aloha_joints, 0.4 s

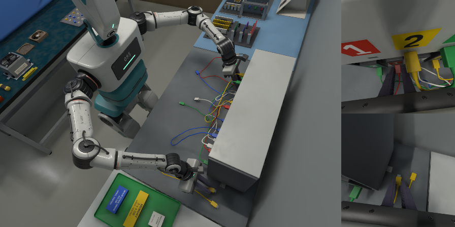R joints 99 44 -123 78 82 -37 36, 674 -306 30, 54 7 -84, 12 -99 0, 16. L joints 77 45 -79 88 64 -75 43, 620 269 64, 40 1 -91, 1 -100 -1, 20. Torso joints 317. Base. Camera 712 -481 968, -33 41 -85, 88 46 -13
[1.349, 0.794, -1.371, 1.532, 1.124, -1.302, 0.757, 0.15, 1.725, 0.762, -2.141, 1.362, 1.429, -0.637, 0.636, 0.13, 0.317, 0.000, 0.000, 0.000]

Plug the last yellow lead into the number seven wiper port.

[1.349, 0.798, -1.367, 1.534, 1.136, -1.307, 0.754, 0.23, 1.929, 0.888, -2.132, 1.574, 1.443, -0.806, 0.664, 0.00, 0.317, 0.000, 0.000, 0.000]
